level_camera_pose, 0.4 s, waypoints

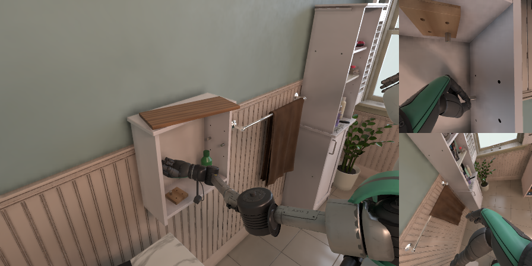R 726 277 945, -77 57 30, 58 42 70, 96, tips 15 -12 123, 21 106 124, 4 106 125, -13 107 122, -28 104 102. L -180 532 784, -81 -55 -18, 53 -58 -62, 0, tips 15 -41 124, 17 -52 125, 6 -44 69, -10 -41 61, -21 -40 55. Camera 704, -1 45 89, 100 2 0
R682569486423557530558542570096t500500500i500500500m500500500r500500500l500500500 L455633446419445482553442438000t500500500i500500500m500500500r500500500l500500500

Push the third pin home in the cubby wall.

R681569486 L449633440419445479555442440000t500496498i501504499
